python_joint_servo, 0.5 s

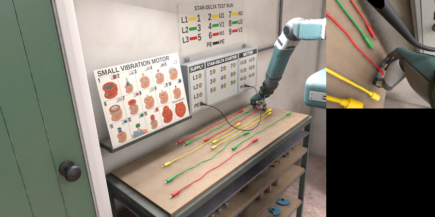R joints 36 82 69 -14 -36, 607 -403 875, -5 -40 -92, 99 -14 1, 10, tips 17 29 106, 18 65 108, 6 43 75. Torso joints 870. Camera -183 1025 1472, 72 -61 -33, -66 -74 -9
arm.servo_j([0.624, 1.435, 1.199, -0.246, -0.622])
arm.gripper.move(0.010)
arm.move_thumb(0.017, 0.029, 0.106)
arm.move_index(0.018, 0.065, 0.108)
arm.move_middle(0.006, 0.043, 0.075)
torso.move(0.870)

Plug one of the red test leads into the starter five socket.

arm.servo_j([0.624, 1.444, 1.193, -0.250, -0.623])
arm.gripper.move(0.003)
arm.move_thumb(0.017, 0.034, 0.106)
arm.move_index(0.018, 0.061, 0.108)
arm.move_middle(0.006, 0.044, 0.075)
